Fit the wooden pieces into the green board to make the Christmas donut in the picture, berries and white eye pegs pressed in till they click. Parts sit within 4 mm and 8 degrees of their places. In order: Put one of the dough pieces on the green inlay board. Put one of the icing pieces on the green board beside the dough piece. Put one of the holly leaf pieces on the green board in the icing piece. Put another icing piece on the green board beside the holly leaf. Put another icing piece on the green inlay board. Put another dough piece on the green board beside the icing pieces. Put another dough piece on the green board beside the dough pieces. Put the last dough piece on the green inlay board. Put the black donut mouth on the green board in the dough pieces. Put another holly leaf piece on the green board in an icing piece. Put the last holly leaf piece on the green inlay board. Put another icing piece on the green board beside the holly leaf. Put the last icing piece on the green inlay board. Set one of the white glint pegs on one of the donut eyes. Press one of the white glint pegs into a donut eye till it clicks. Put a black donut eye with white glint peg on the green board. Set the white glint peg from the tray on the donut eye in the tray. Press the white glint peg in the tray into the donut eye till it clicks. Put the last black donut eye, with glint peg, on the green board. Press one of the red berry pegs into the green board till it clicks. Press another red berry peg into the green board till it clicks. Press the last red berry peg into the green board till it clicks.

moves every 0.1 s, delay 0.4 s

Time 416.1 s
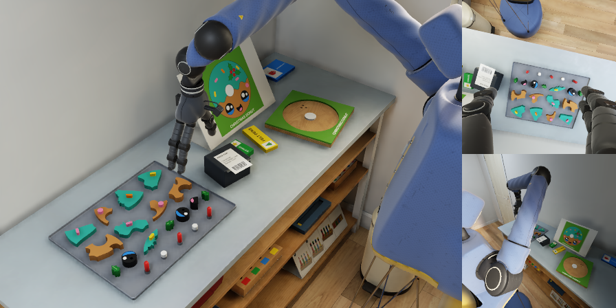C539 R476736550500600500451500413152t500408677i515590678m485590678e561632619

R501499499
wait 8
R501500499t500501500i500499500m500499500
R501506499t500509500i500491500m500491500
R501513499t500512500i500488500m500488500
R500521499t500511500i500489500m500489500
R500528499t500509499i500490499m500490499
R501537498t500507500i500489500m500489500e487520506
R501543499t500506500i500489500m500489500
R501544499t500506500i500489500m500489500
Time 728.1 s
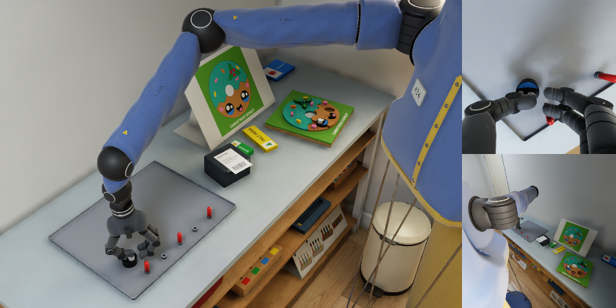C539 R433810517509600502596491525010t500485656i515516660m485517660e484669590

R499485497500497501500t500498498
R496489495499495503500t500505496
R495494493499493504500t500507495
R495498495499493504500
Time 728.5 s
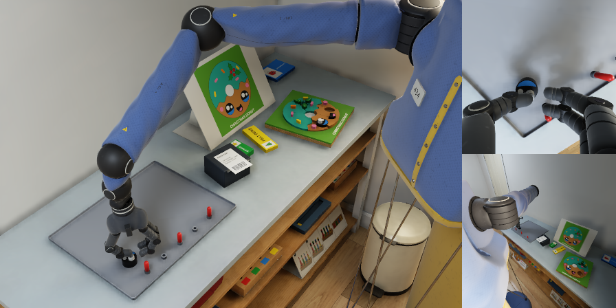C539 R433807517509600502596490526022t500474664i515518660m485518660e484667591

R496499495499495503500
R498499497
hold
hold
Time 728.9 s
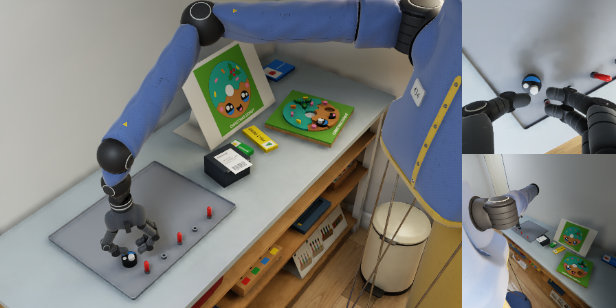C539 R431803515505600502594495534022t500476660i515520660m485521660e484664591

hold
hold
hold
hold
R501505499
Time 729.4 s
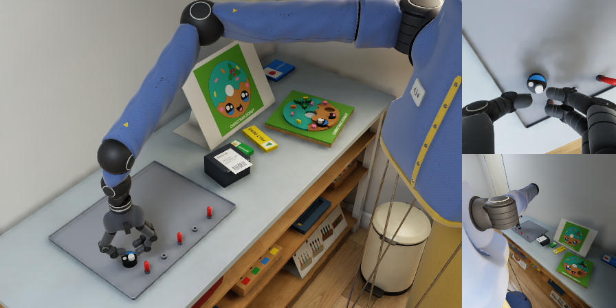C539 R430803514503600501593497536021t500477659i515520660m485521660e484664591

R501511499e500509492
R502514499e500509491
R501512499e500509492
R502510499e501510495
R502507500e500511496
R501503500
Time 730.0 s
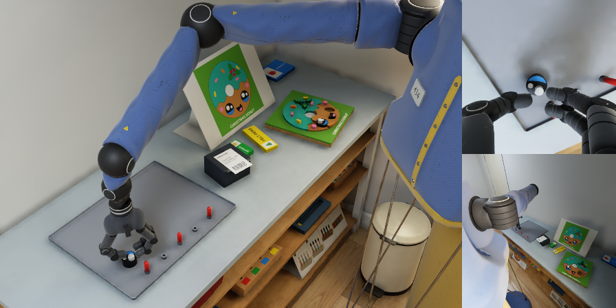C539 R430808514503600501593497536021t500477659i515520660m485521660e484666589

hold
R501499499
Rt500503500i500496500m500496500
Rt500504500i500495500m500495500
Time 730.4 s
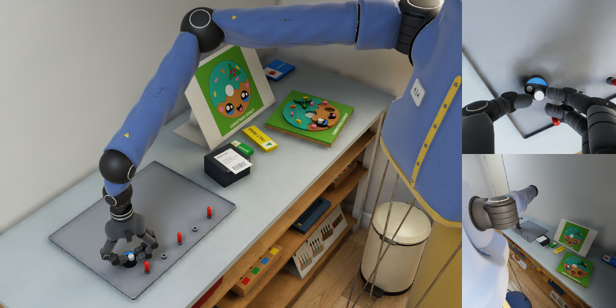C539 R430811514503600501593497536021t500477659i515520660m485521660e484668588

Rt500504500m500495500
Rt500504500i500495500m500495500
Rt500504500i500495500m500495500
Rt500499500i500501500m500495500
Ri500501500m500495500
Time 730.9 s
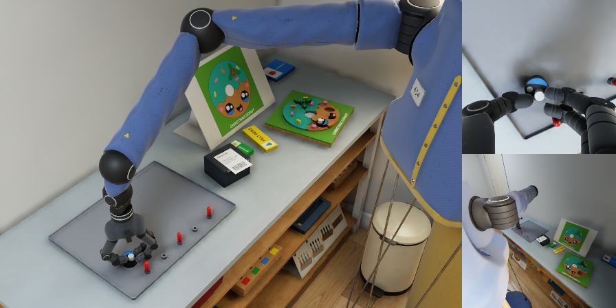C539 R430812514503600501593497536014t500480659i515517660m485517660e484668588

Rm500495500
Rt500502499i500498499m500500499
Rt500505498i500496498m500499498
Rt500508496i500494497m500498497
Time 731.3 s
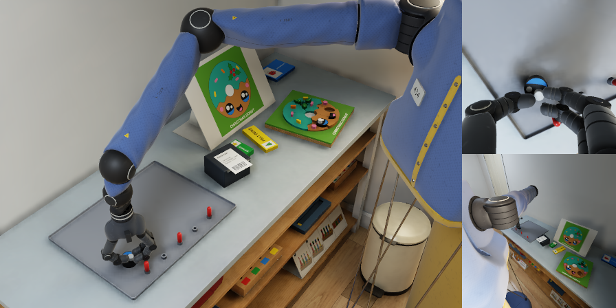C539 R430811514503600501593497536010t500482659i515516661m485512660e484668588

Rt500505498i500495498m500498499
Rt500505498i500494498
R501495500t500503499i500495498
R501492500m500501501
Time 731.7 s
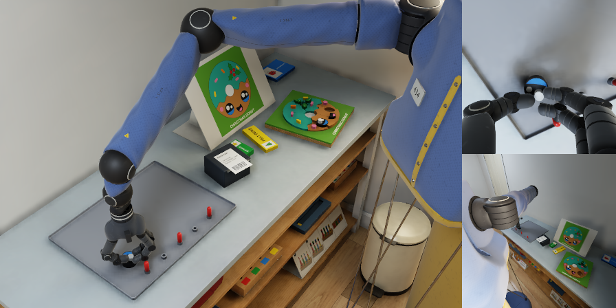C539 R430812514503600501593497536007t500483658i515516660m485509659e484668588

R501489499t500502499
R502486499
R502481499
R501479499
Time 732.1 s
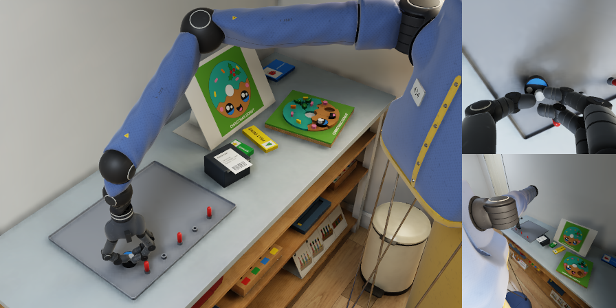C539 R430811514503600501593497536006t500483658i515516661m485508658e484668589

R501481499
R501486500
R501492500
hold
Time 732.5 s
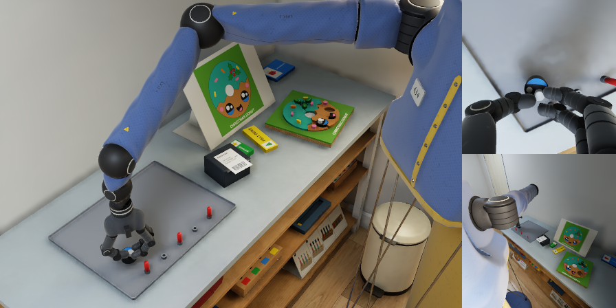C539 R430805514503600501593497536006t500483659i515516661m485508659e484663590

hold
R503490501
R505482504
R511475511
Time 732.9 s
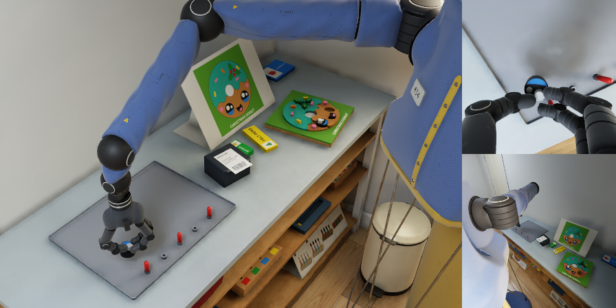C539 R430800514503600501593497536006t500483659i515516661m485508659e484661591

R520475520500501500500
R528476532500508500500e507485543
R536481542500516499500t500503498i500494497m500499499e510490553
R542487549501521499500t500504498e514496561
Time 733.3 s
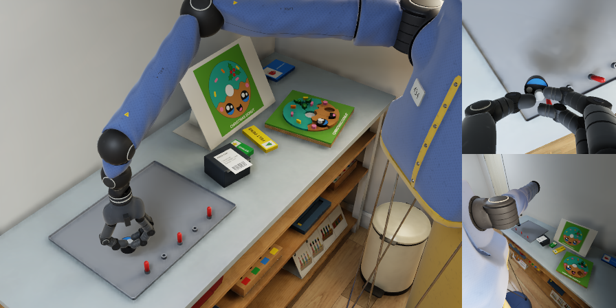C539 R432795516503600501593497536006t500483659i515516661m485508659e484658596

R544492551501521499500i500493497m500498499e517500560
R547498552500520498500t500505497i500493496e521505562
R545496551500519498500t500506497i500492496m500498499e524504562
R545499551501519499500e526506558
